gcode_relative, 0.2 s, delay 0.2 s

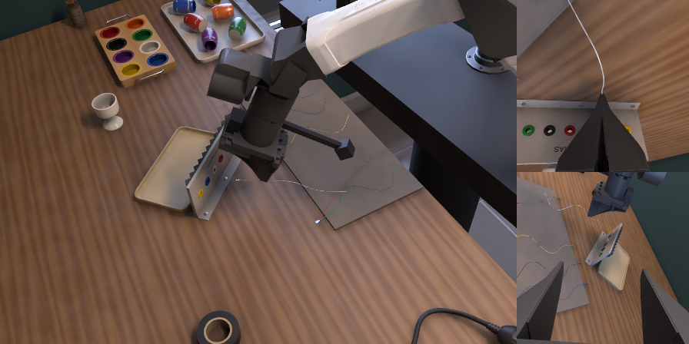R 217 -233 1013, 71 64 -31, 66 -45 60, 75. L 461 6 859, 33 -24 -91, 62 78 2, 0. Camera 713 549 1547, -27 -61 -75, -86 50 -10

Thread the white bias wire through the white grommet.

T2 G91 G1 X5.2 Y-8.4 Z-6.2 A3.0 B-1.1 C-5.6 S0.0
